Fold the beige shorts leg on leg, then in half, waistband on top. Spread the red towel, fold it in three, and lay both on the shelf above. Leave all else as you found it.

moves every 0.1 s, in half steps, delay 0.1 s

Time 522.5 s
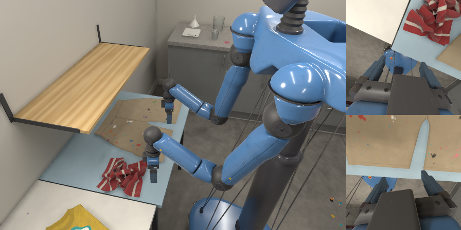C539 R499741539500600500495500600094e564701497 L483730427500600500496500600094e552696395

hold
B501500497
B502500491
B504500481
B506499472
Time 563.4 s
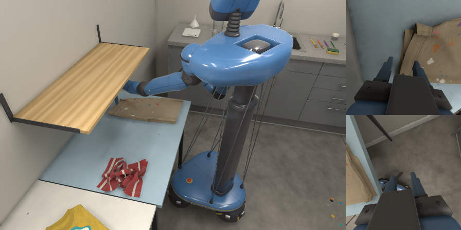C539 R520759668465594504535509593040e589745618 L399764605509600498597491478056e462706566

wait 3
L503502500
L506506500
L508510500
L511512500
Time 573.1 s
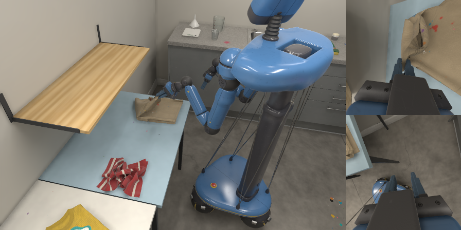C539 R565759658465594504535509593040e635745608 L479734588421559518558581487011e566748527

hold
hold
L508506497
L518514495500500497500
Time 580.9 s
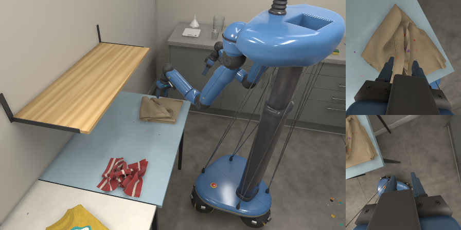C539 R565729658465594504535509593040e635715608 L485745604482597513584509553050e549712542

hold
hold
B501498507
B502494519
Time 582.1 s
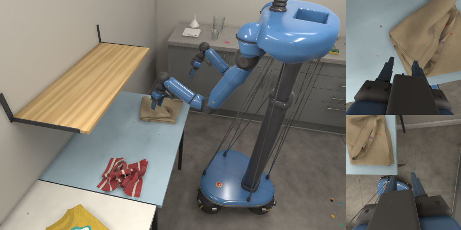C539 R536729646466594493503509600040e620715620 L478745569479597506562509578050e558711532

B508479567
B507481561
B505483552
B504486541
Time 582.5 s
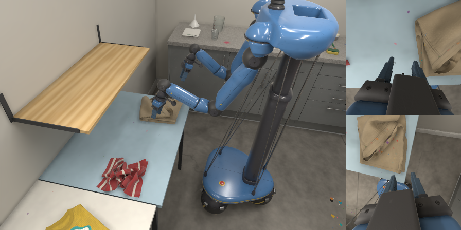C539 R520729634468594486483509598040e607715626 L479745547478597502546509589050e565712526

B503491529
B501495516
hold
hold
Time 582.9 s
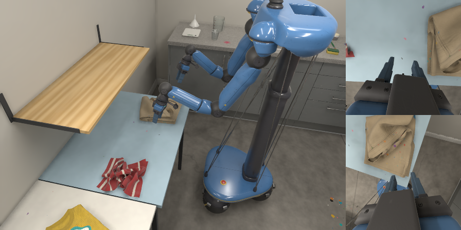C539 R515729629469594484475509596040e601715628 L480745539478597500539509592050e569712525

hold
hold
hold
R500512497501506499500 L509506511501498499500
R500528494503512494504 L521514525501496499500
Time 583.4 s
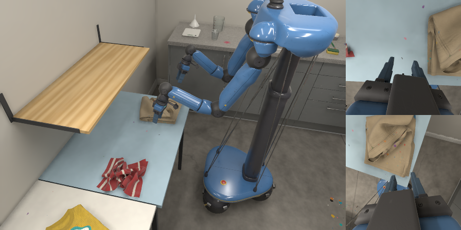C539 R515729629469594484475509597040e601715627 L480745539478597500539509592050e569712525

R500542492503516491500 L529522539503494497500
R500552489504520490507 L537528548503492494497
R501558487504524490500 L541532553503490494500
R500558489504524490503 L541532555504490496500
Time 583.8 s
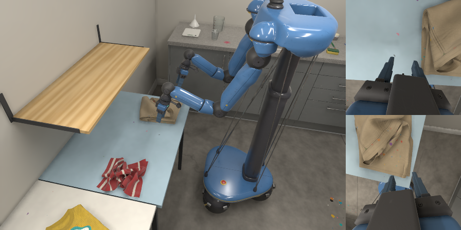C539 R515738627473596489488507599047e603715626 L486750547480598501535506594050e573713527

R498556487505524489500 L541532555504492496500
R500556486505524489503 L540530554503492494500
R500556486505524491500 L541532553503490494500
R501556487505524491500 L540530551504492496500
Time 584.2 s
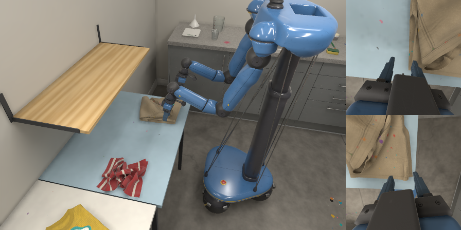C539 R515751624480598498507504600053e603716624 L495757559484599502528503596047e578714529

R501544490503518491500 L532524542504494496500
R500530494503512494500 L524516530503494497500
R500516497 L512508517501498499497
R500504497500502500503
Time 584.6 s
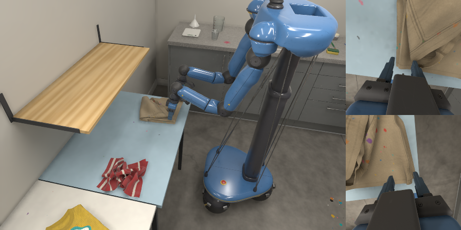C539 R515761622486599503522500598053e602715623 L503763569486599503523500597047e581715530

L500500500500500500500
hold
hold
hold
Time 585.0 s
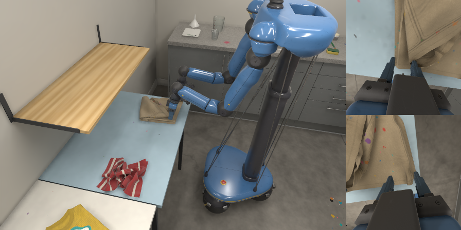C539 R515762622486599503523500597056e602715622 L503763569486599503522500597044e581715530

hold
R504502501499500499500 L504500498501500499500
R508504500497500497500 L510504498503500497500
R511508500494500497497 L516506498503500494500
R514512500493500496500 L518508498504500493500
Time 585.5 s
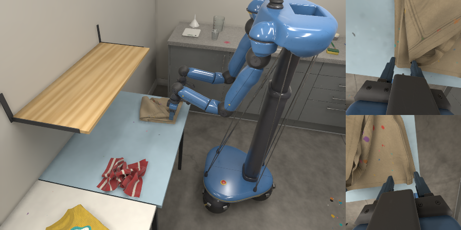C539 R516762622488599502522501597056e602715623 L504764569488599504523499597044e581715530

R513514501494500495500 L516510498504500493500
R510514501494500495500 L513512498504500493500
R506514500496500496500 L507514498503500494500
R503514500 L503514500503500497500
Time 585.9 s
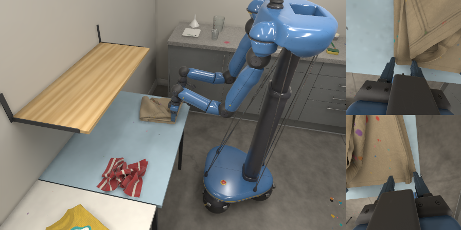C539 R519766622491600497523505597053e603716623 L508766569494600507522495597044e582716529

R501514499 L500512500
R501516499 L500514500
R500518500 L500516500
R500518500 L499516501
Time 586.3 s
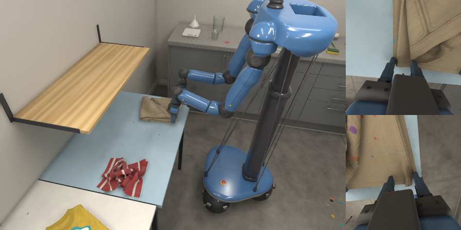C539 R519769622492600496523505597053e604716623 L508770569495600508522494597044e582716529

R500514500 L497514500
R500510500 L497510500
hold
hold
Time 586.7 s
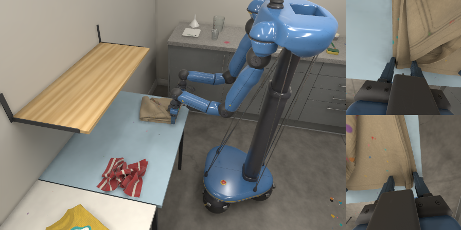C539 R519772622492600497523505597053e603716623 L507772569494600508522493597044e582715529

R500504500499500499500
hold
R500504500500500500495 L500504500500500500496
R500504497499500501500
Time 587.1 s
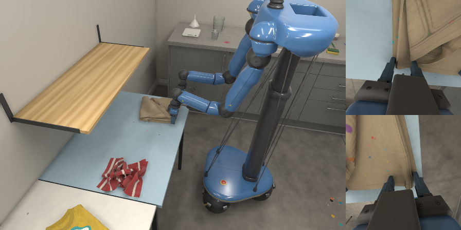C539 R519772622492600496522506597053e603715623 L507772569495600508522493597044e582716529

R498504496497500500490 L500504503501500499492
R498504496497500500500 L500506506
R498506493497500500490 L499506504503500500495
R498506493496500502494 L502504504
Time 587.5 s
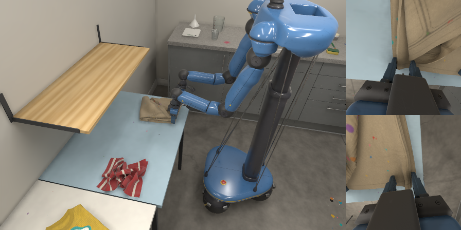C539 R519772621492600495522507597043e603716623 L507772570495599509522492597033e582715529

R498506493496500502490 L502506504503500500496
R498506493 L500506506
R498506493497500500490 L502506504501500499495
R498506493496500502493 L502506504503500497500
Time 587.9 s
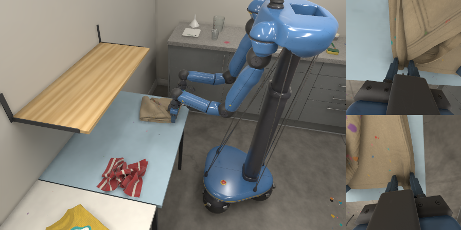C539 R518772620491599494522508597034e603716623 L508772571495599511523490597025e582716529

R498506493 L502506504
R498506496497500500500
hold
hold
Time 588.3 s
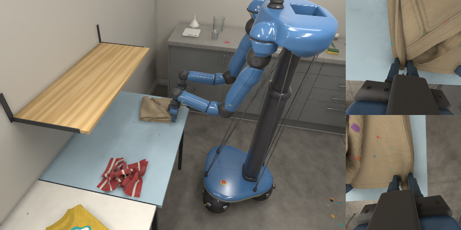C539 R518772619491599492522510597028e603716623 L508772571496599512522489597024e582715529

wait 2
R500506497497500500493 L500506503500500500493
R498506496497500500490 L502506504501500499490
R498506496499500499492 L502506504501500499490
R500506494500500500490 L502506504
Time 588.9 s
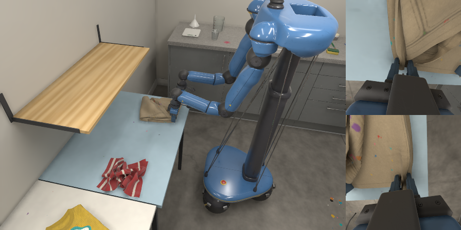C539 R518772619491599491522511597019e603716623 L508772572496599512522489597024e582715529

R500506494499500501500 L502506507
R501506496499500499494 L502506504500500500492
R501506496499500499494 L502506504500500500492
R501508496499500499495 L502506504501500499492
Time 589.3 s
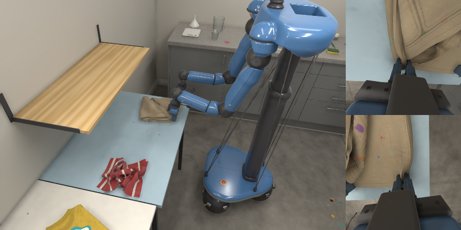C539 R517771617490599490522512597009e603715623 L508772572496599513522488597015e582715529

hold
L501506501500500500494
L501506501500500500494
L501506501500500500494
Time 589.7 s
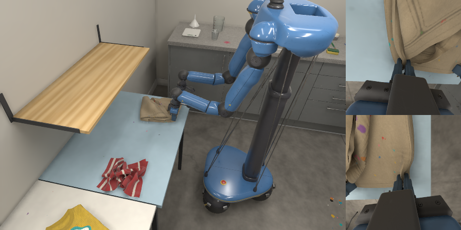C539 R517771617490599489522513597007e603715623 L508772573496599513522488597011e582715529

L501506499500500500494
hold
L501506501499500499500
hold
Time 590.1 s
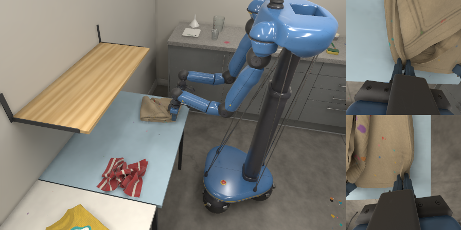C539 R517771617490599489522513597007e603715623 L508772573495599514522487597011e582716529

hold
L501506499
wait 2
R503498500 L501498499
R504490498 L503490500
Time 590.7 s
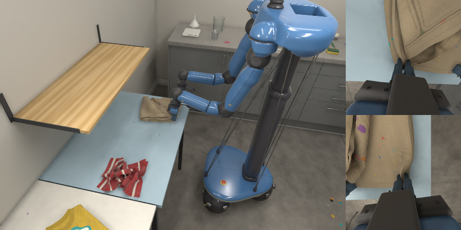C539 R517771617490599489522513597007e603715623 L508772573496599513522488597011e582715529

R504478498 L503478500
R503468500 L503466500
R503464500 L503462500
R503464500 L503464500
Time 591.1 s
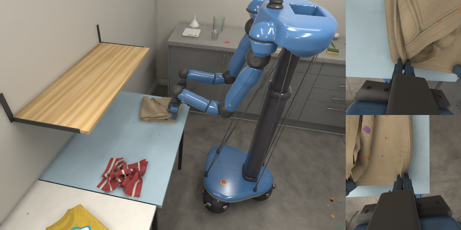C539 R518767617491599489522512597007e603716623 L508767573496599513522488597010e582716529

R503470500 L501472499
R501480501 L500480500
R500490500 L500490500
R500496500
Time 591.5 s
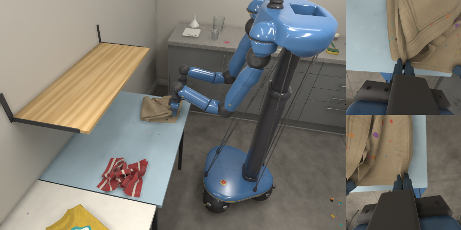C539 R518761617491599489522513597007e603715623 L509761573496599513522488597010e582715529

hold
hold
hold
R507506498 L507504498
R514512497 L514510497
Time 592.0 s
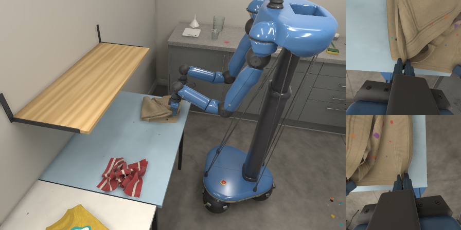C539 R518760617491599489522513597007e603715623 L509761573496599513522488597010e582715529

R524516495 L521516495
R531520493 L527522492
R532520492 L531522491
R531518493 L531518491
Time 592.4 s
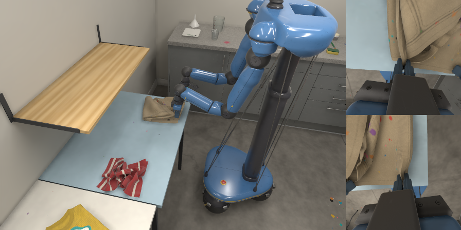C539 R524765615491599489522512597007e608717623 L514765572496599513522488597010e586717528

R531516493 L531514491
R532514492 L532512492
R532510492500500503500 L532510492501500501500
R534508493502500504500 L532508492502500504500
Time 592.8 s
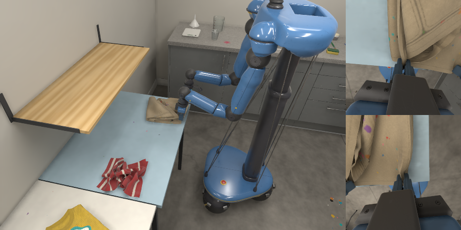C539 R531768614490599489522512597007e615718623 L521768570496599513522488597010e592718524

R535506492502502504500 L535506492500500506500
R535504492502502504500 L535506492500500506500
R535504492502500504500 L535506492502498504500
R532504492502500504500 L535504492502498504500
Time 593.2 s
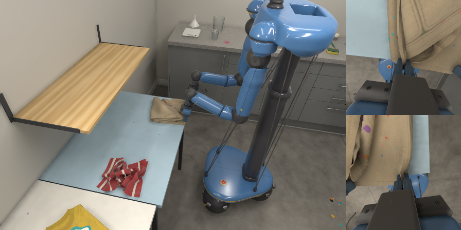C539 R538769612487599491523512597007e624719623 L528769568492599514522488597010e601719520

R525502494502500504500 L528502494
R520502497500500503500 L520500494500500503500
R510502498 L510500498
L503500500
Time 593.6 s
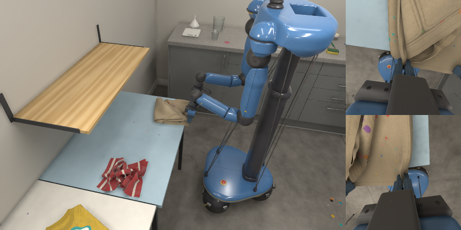C539 R544770611484598491522512597007e632719624 L534770567489598514522488597010e607719516

L500500500
hold
hold
hold
hold
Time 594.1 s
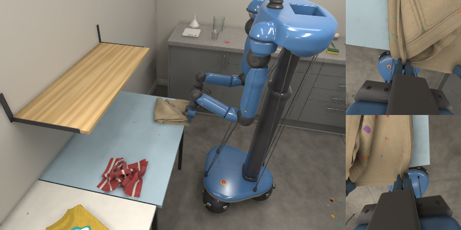C539 R543770611484598491522512597007e632719624 L534770567489598514522488597010e608719516

hold
hold
R505498510503500500518 L498500490497500500513
R508498521506500500540 L498498479494500500536
R512494525508500500540 L499492477492500503500
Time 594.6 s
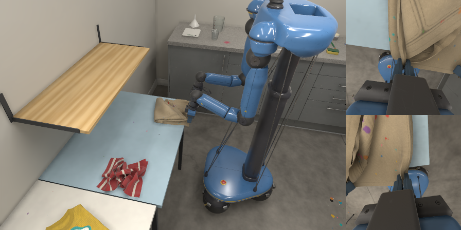C539 R544770612484598492522511597007e632719624 L534770566489598514522489597010e608719516

R518486525513500498540 L504486476489500506538
R520474519514500500540 L508474480489500506500
R519464507511500503529 L511464488490500507517
R521462501509498503500 L517462491493502507500
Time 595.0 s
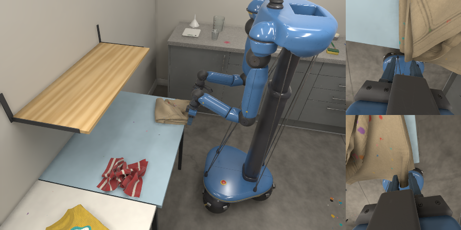C539 R547766616484599499522504597035e635719624 L534766562486599508523496597048e610719515

R524466501509494503500 L520466491495504506500
R525470499507490504500 L522470491495508506500
R527472498506490505500 L525472491496512507500
R528474496506488505500 L528474491499512507500
